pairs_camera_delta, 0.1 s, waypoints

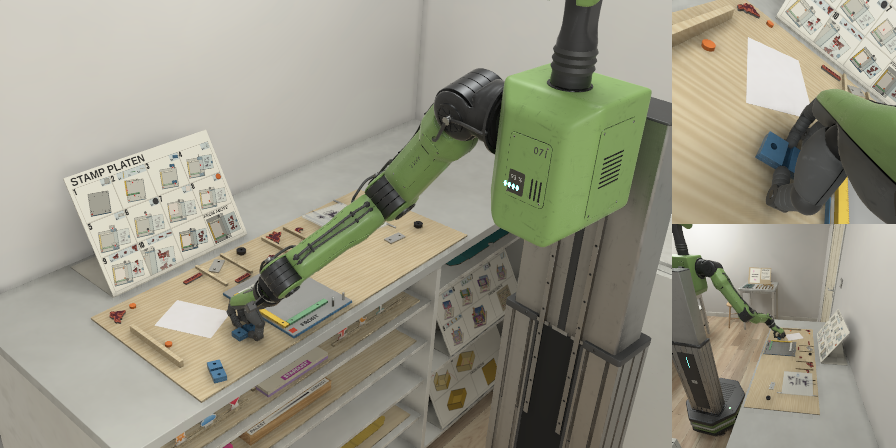R -199 246 1736, -2 87 49, -71 -36 61, 13, tips 17 27 106, 17 66 108, 7 43 67, -10 41 59. Base. Camera 1067, 2 -87 -49

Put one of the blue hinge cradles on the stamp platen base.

position x=-1 y=-17 z=-9 rotation rx=+0.8 ry=-0.3 rz=+0.7 grip=-13 thumb thumb_x=+0 thumb_y=+5 thumb_z=-2 index index_x=+0 index_y=-6 index_z=-2 middle middle_x=+0 middle_y=+0 middle_z=-2 ring ring_x=+0 ring_y=+1 ring_z=-3 | base forward=+0 left=+0 turn_left=+0.0
